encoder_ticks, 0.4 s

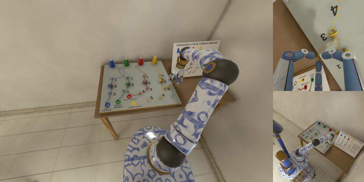R joints 48 42 37 81 -26 65 -40, 545 -227 842, 0 1 -100, 85 53 1, 20, tips 0 -18 133, 15 9 133, -16 9 133. Torso joints 408. Base. Head -6 51. Camera 15 142 1426, 62 -7 -78, -11 -99 0
2599,2528,2468,2969,1754,2792,1593,20,0,-18,133,15,9,133,-16,9,133,408,0,0,2048,1974,2633

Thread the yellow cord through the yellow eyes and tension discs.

2577,2569,2454,2953,1737,2765,1594,20,0,-18,133,15,9,133,-15,9,133,408,0,0,2048,1975,2633
